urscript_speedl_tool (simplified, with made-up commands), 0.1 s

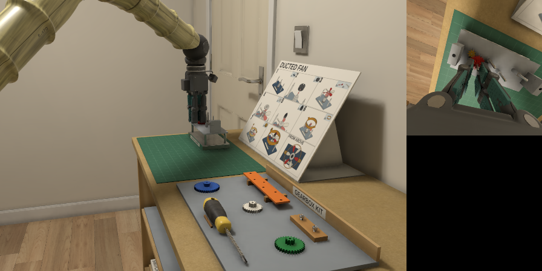R -23 280 1312, 1 100 0, 36 0 -93, 15. Base. Camera 360, 0 25 97, 100 1 0

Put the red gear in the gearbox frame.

speedl(in_tool([0.000, 0.000, 0.000, 0.00, 0.00, 0.00]), a=5)
rq_move(187)
set_base([0.000, 0.000, 0.00])
